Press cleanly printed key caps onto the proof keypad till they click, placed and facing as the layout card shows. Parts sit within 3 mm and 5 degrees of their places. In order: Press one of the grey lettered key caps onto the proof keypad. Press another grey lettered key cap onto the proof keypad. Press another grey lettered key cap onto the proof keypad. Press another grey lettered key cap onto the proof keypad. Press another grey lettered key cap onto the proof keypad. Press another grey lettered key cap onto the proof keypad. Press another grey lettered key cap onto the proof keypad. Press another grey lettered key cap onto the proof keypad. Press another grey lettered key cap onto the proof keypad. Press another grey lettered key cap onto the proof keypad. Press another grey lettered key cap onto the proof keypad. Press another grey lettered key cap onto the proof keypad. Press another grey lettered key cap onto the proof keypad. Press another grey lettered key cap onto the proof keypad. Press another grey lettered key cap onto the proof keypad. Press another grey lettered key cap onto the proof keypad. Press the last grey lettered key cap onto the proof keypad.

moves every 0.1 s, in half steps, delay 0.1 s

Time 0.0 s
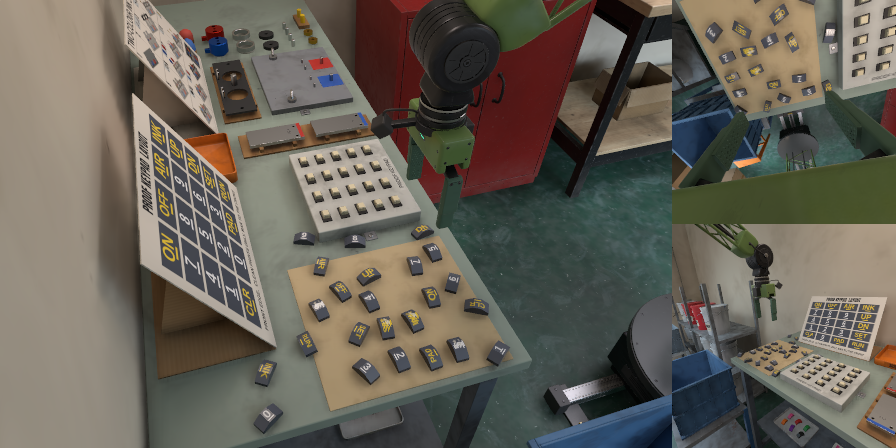C545 R538638398500600500471500596104e638519418

hold
B504500496
B516500487
B531500476
B543501466
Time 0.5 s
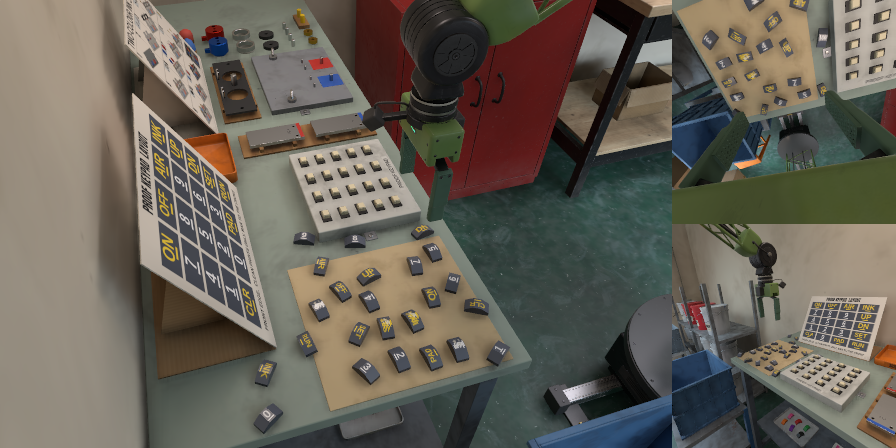C545 R533638403500600500474500597104e635519420

B550502460
B551503458
B547505461
B538505468
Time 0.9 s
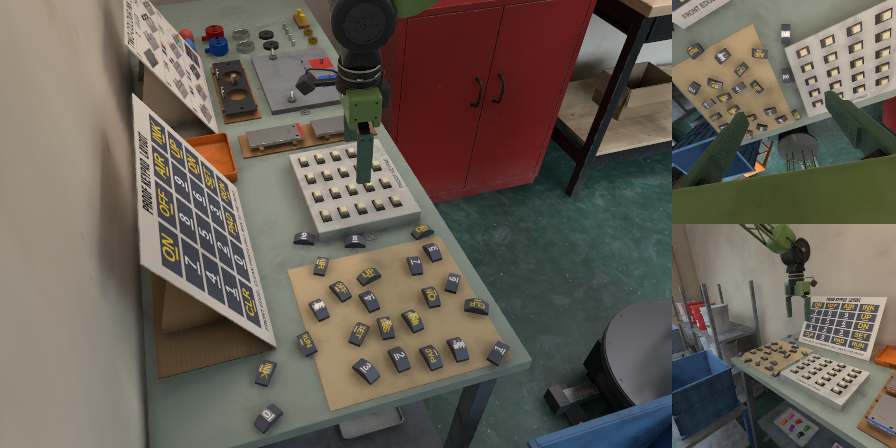C545 R509639427500600500486500599104e613519431

B525504478
B511502490
hold
hold
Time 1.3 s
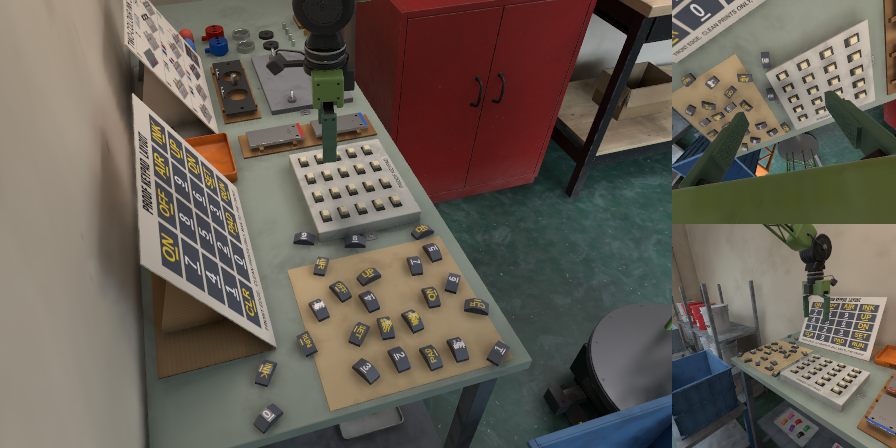C545 R499638438500600500491500600104e600519437

hold
hold
hold
R513508489500492500493
R528518477500484500486
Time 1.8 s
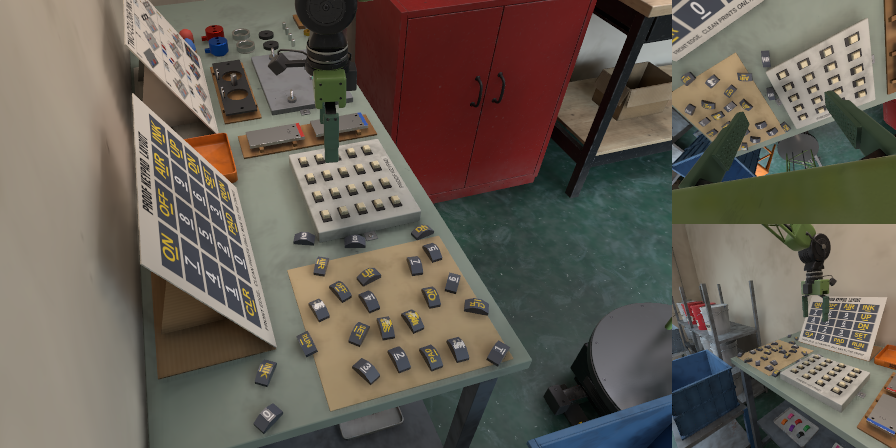C545 R500638437500600500491500600104e601519437

R552530457500472500500
R574540441500460500493
R587548430500452500500
R589552428500450500492
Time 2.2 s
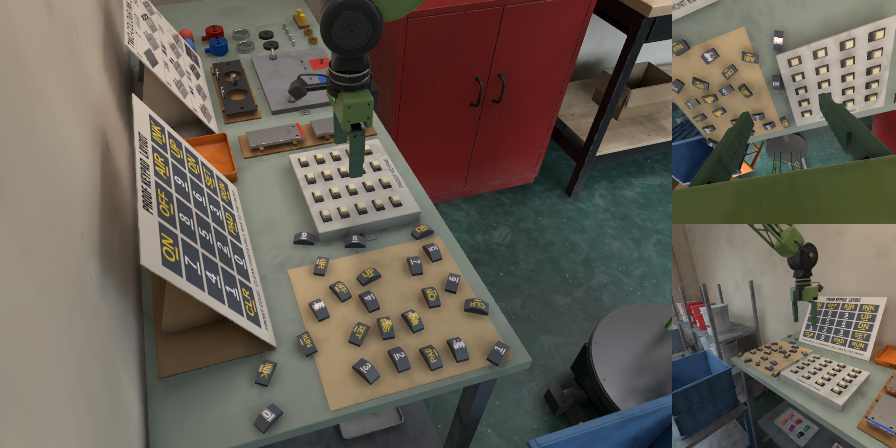C545 R510645429500600500470500596083e605515432

R589552428500450500500
R591552426500452498493
R591550426500452498500
R589550426500450500492
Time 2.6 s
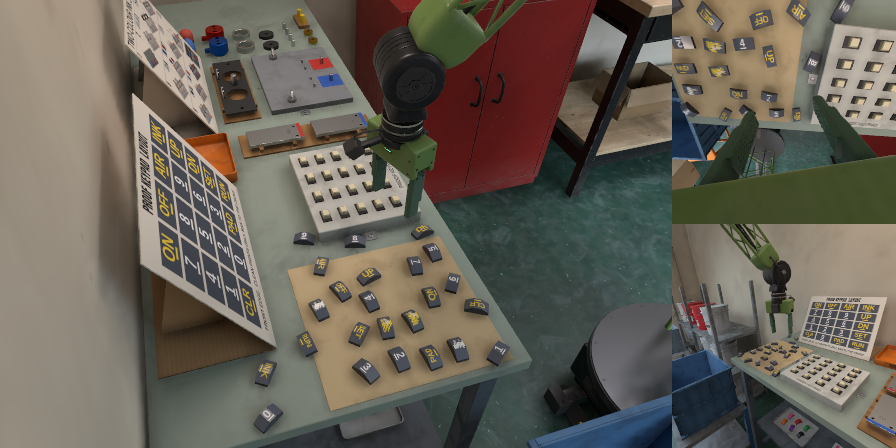C545 R530656413500600500437500578069e610510422

R589552428500450500500
R589554428500450498493
R587552430498452498500
R582550436498456498492
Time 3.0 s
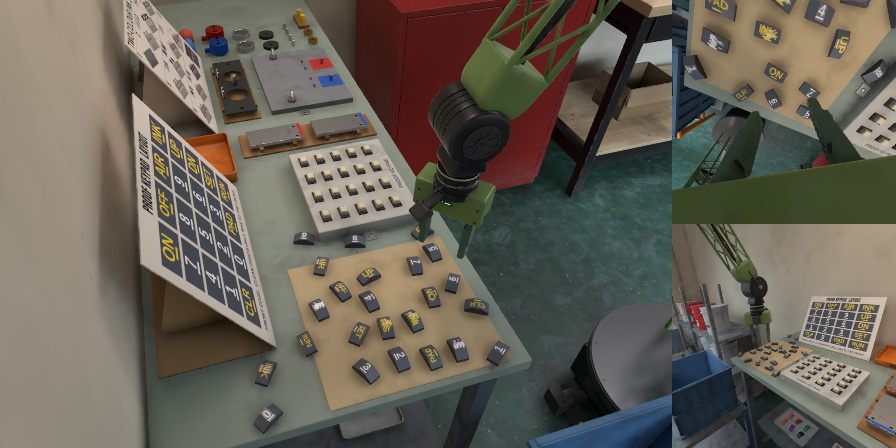C545 R550668397500600501413499549055e613509410

R561552452500468500500
R537554469500480500500
R517550486500490500500
R504546496
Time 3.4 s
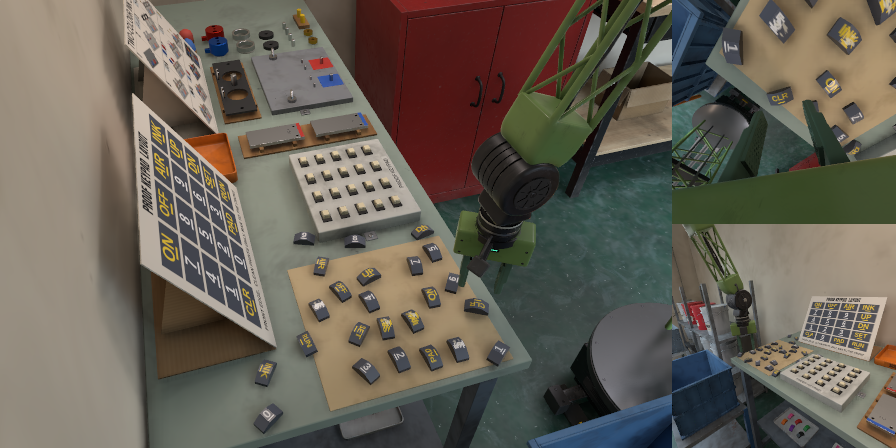C545 R563679386500600500403500525047e612512400

R500534500
R500522500
R500510500
hold
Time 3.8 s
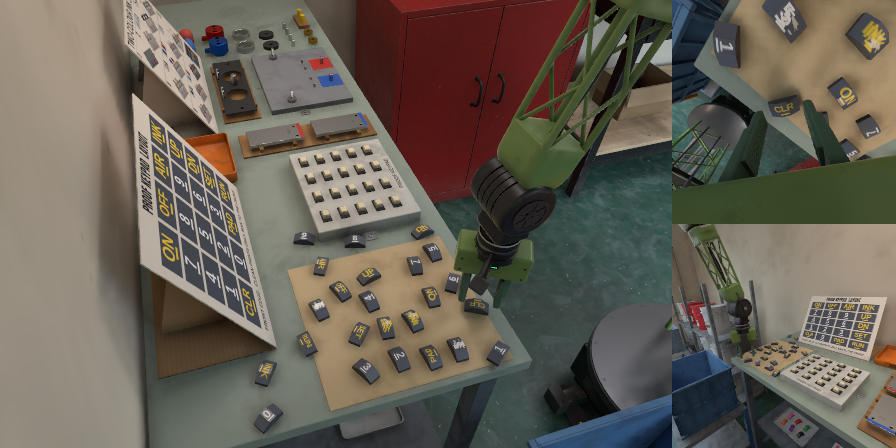C545 R564687385500600500403500524047e608518398

R500500500
hold
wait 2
R500508502
R500516502500498500500
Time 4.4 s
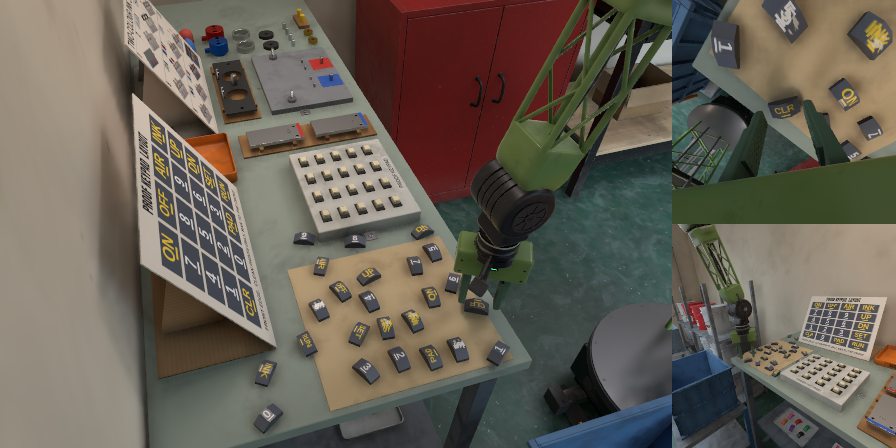C545 R564688385500600500403500524047e608518398

R500520502
R500520502
R500516500
R500510500500500500483
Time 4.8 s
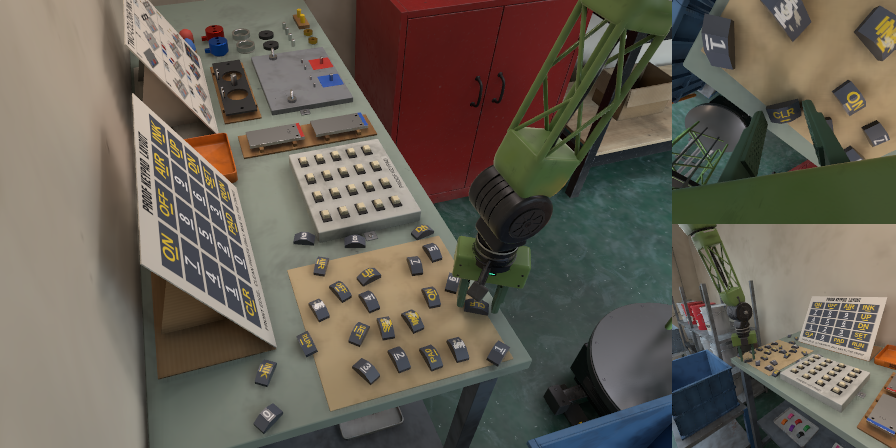C545 R564691386500600500403499523047e605521398

hold
hold
hold
R500496500
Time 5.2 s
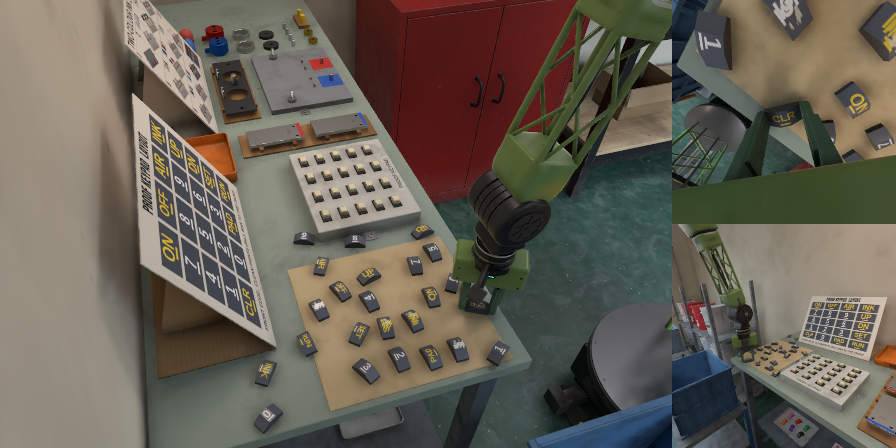C545 R564693386500600500403500523040e605522398

R498480504500502500500
R493460511500506500500
R482446538500518498500
R468446565500532498500
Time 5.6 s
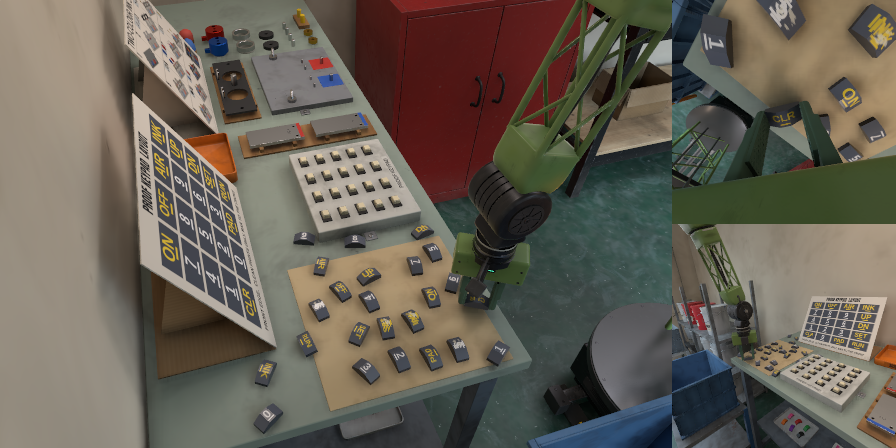C545 R563688387499600500403499525040e607519399

R455458592498544500500
R446474605500552500500
R443488613500554500500
R443498613502554500500
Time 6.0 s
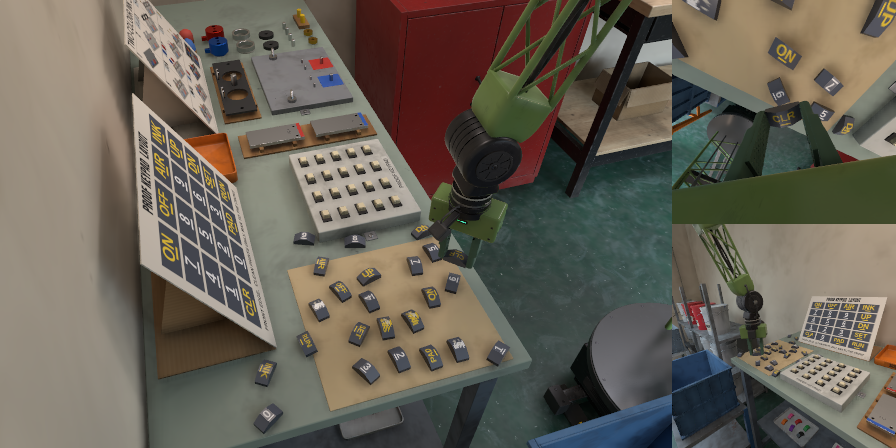C545 R554679405500600500416501554040e608514415

R443502613502554500500
R443502611500554502500
R445504609500554502500
R450504602502548500500
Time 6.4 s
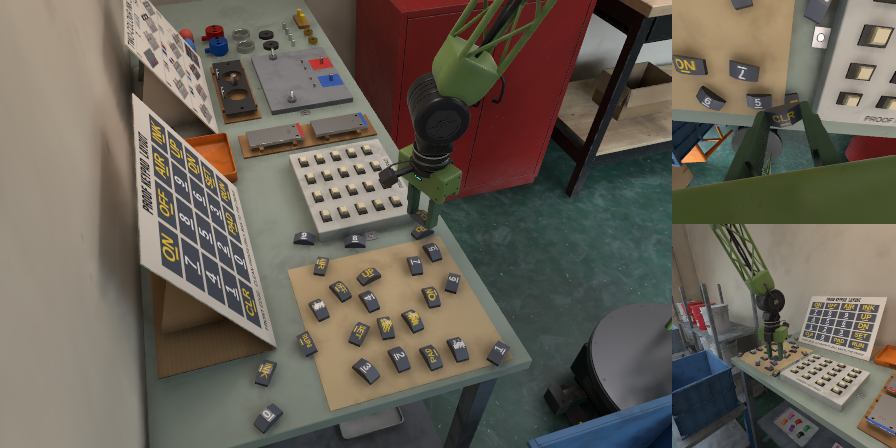C545 R542679430500600499444501583040e603517432

R463504575502536500500
R478502546500524500500
R488502521
R495502506502502500500
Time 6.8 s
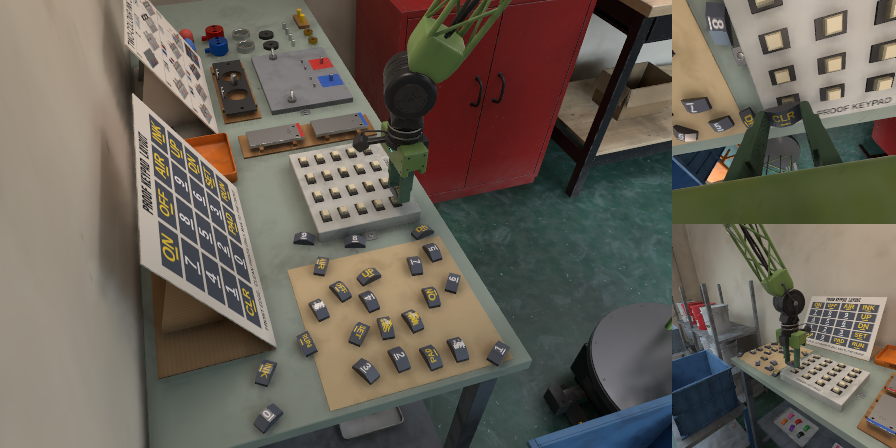C545 R534679447500600500470501595040e599521444

R500500500
hold
hold
hold
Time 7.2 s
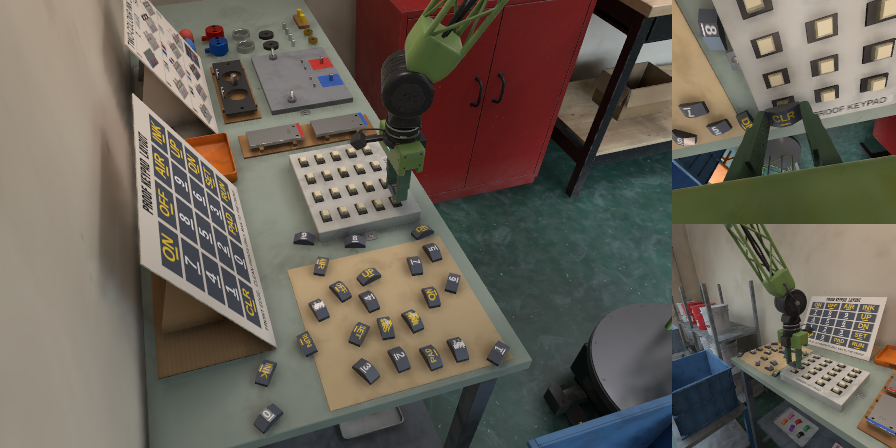C545 R533680448500600500471500596040e599522444

R500510500
R500520500
R500524500
R502520500
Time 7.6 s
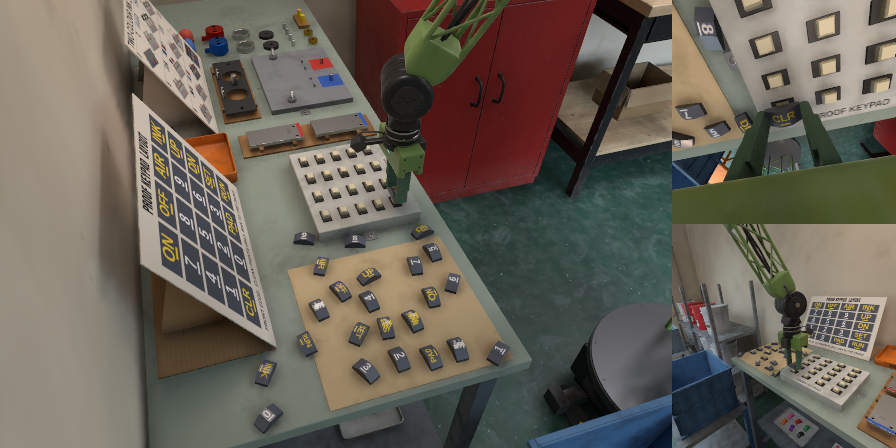C545 R533682448500600500471500596040e598523444

R500518500
R500518500
R500516500
hold
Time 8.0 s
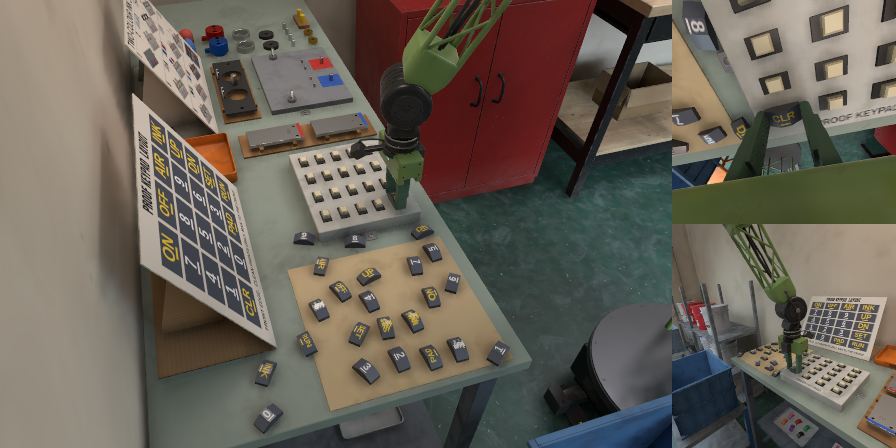C545 R533685448500600500471500596040e596525444

R500506500498500500500
R500496500
R500494500
hold
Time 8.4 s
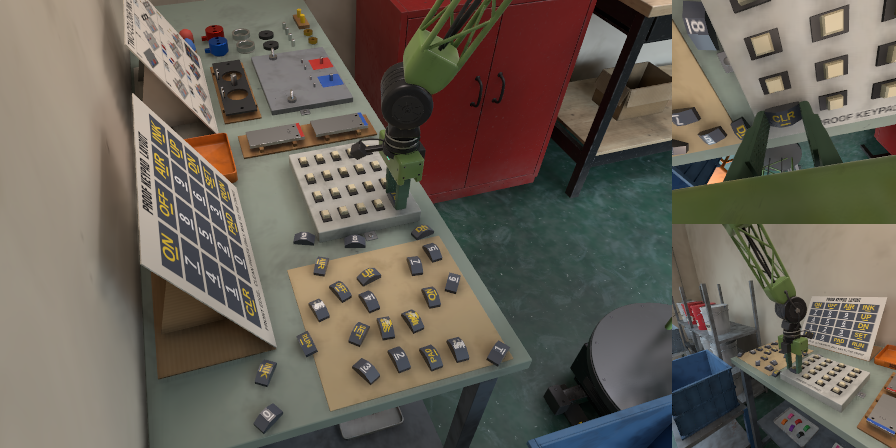C545 R533685448500600500471500596040e596525444

hold
R500500500500500500500
hold
hold
hold
